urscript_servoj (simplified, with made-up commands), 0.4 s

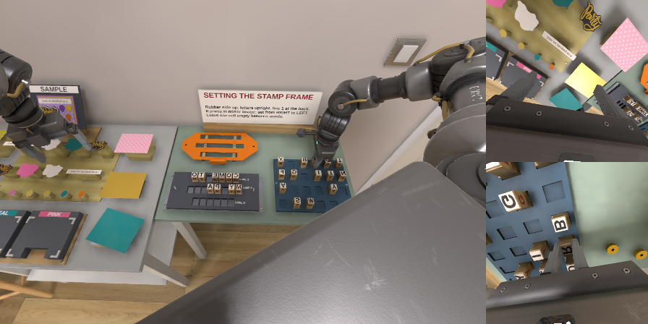R joints 78 65 -118 96 -51 -9 -121, 402 -502 33, 0 0 -100, 86 -50 0, 20. L joints 94 2 -133 30 -68 38 118, 701 236 205, 1 0 -100, -10 -100 0, 110. Torso joints 839. Base. Head -28 55. Camera 113 -34 717, 50 -27 -82, -47 -88 0
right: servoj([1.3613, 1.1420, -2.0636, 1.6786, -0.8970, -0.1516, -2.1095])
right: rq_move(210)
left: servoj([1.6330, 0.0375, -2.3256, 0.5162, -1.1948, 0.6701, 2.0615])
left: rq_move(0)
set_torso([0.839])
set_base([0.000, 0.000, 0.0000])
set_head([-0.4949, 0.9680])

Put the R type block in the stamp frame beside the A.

right: servoj([1.4314, 1.1744, -2.0401, 1.7530, -0.9887, -0.1532, -2.0691])
right: rq_move(255)
left: servoj([1.6342, 0.0413, -2.3181, 0.5218, -1.1971, 0.6624, 2.0608])
set_base([0.000, 0.000, 0.0004])
